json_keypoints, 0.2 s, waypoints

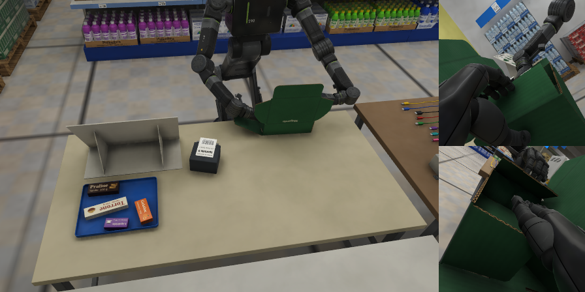R 514 -63 789, 2 48 -88, 25 85 47, 29, tips 55 103 74, 26 142 99, 4 153 102, -18 145 98, -40 122 87. L 532 125 869, -6 -70 -71, 6 70 -71, 66, tips 15 -7 125, 21 -87 126, 4 -87 125, -12 -87 122, -28 -89 109. Base. Camera 1632 -639 1843, -68 19 -71, 25 97 2
{"right": {"points": [511.8, -120.0, 894.0, 507.6, -83.5, 777.1, 519.8, -41.8, 800.1], "thumb": [54.7, 103.5, 74.1], "index": [26.3, 142.0, 99.0], "middle": [4.4, 153.3, 102.1], "ring": [-17.9, 144.8, 97.9], "little": [-39.6, 121.8, 86.6]}, "left": {"points": [539.6, 209.2, 954.0, 534.7, 154.9, 838.8, 529.7, 94.6, 899.3], "thumb": [14.8, -6.7, 124.6], "index": [20.8, -87.5, 125.6], "middle": [4.2, -87.1, 125.2], "ring": [-12.3, -87.5, 122.0], "little": [-27.8, -89.1, 109.2]}, "base": [0.0, 0.0, 0.000]}

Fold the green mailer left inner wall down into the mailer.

{"right": {"points": [509.8, -120.3, 888.3, 505.7, -82.7, 771.9, 517.9, -41.8, 794.7], "thumb": [50.7, 105.5, 74.2], "index": [26.8, 143.7, 96.3], "middle": [4.4, 153.4, 102.0], "little": [-39.7, 122.1, 86.4]}, "left": {"points": [539.6, 207.1, 955.0, 535.0, 154.4, 839.7, 530.0, 94.9, 896.5], "thumb": [14.8, -8.7, 124.6], "index": [20.8, -86.3, 125.6], "middle": [4.2, -84.0, 125.2], "ring": [-12.3, -84.5, 122.0], "little": [-27.8, -86.1, 109.2]}, "base": [0.6, 0.2, 0.000]}
